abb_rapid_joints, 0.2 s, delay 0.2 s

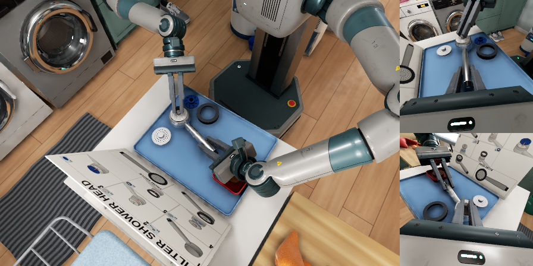R joints 75 33 -80 129 -146 61 56, 597 54 68, 58 63 -52, 73 -68 0, 12. L joints -66 133 40 93 -4 49 -104, 609 191 26, -6 -82 -58, -100 7 0, 26. Torso joints 532. Base. Camera 836 433 806, -28 -33 -90, -70 71 -4
T_ROB_R: MoveAbsJ [74.9,32.7,-80.1,129.1,-145.5,60.6,56.5], vmax, fine, tool0;
T_ROB_R: g_MoveTo 12.0;
T_ROB_L: MoveAbsJ [-66.4,133.0,40.1,93.1,-4.5,49.3,-104.2], vmax, fine, tool0;
T_ROB_L: g_MoveTo 25.9;
Set_torso [532.0];
Set_base [0.0,0.0,0.0];

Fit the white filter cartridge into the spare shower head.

T_ROB_R: MoveAbsJ [73.8,32.5,-81.5,128.1,-146.9,59.8,56.5], vmax, fine, tool0;
T_ROB_R: g_MoveTo 0.1;
T_ROB_L: MoveAbsJ [-66.4,133.0,40.1,93.1,-4.5,49.2,-104.2], vmax, fine, tool0;
T_ROB_L: g_MoveTo 0.2;
